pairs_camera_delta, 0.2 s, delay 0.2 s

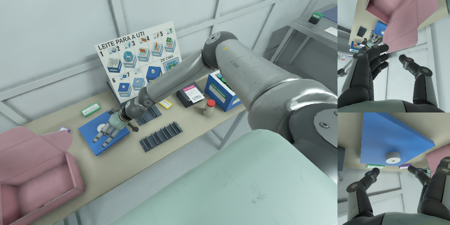R -283 60 794, -67 32 67, -25 76 -61, 65, tips 0 -43 145, 23 101 131, 0 41 146, -23 103 129. L -590 180 329, 24 -15 96, -94 -29 19, 24, tips 0 21 145, 23 -20 147, 0 -20 147, -23 -20 147. Base. Camera 786, 0 -57 -82

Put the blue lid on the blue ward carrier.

R: position x=-13 y=+14 z=+21 rotation rx=+1.0 ry=-0.9 rz=-0.6 grip=+1 thumb thumb_x=+0 thumb_y=+0 thumb_z=-1 index index_x=+0 index_y=+2 index_z=-2 middle middle_x=+0 middle_y=+0 middle_z=+0 ring ring_x=+0 ring_y=+0 ring_z=+0 | L: position x=+0 y=+0 z=+0 rotation rx=-0.1 ry=+0.0 rz=+0.0 grip=-1 thumb thumb_x=+0 thumb_y=+0 thumb_z=+0 index index_x=+0 index_y=+0 index_z=+0 middle middle_x=+0 middle_y=+0 middle_z=+0 ring ring_x=+0 ring_y=+0 ring_z=+0 | base forward=+0 left=+0 turn_left=+0.0
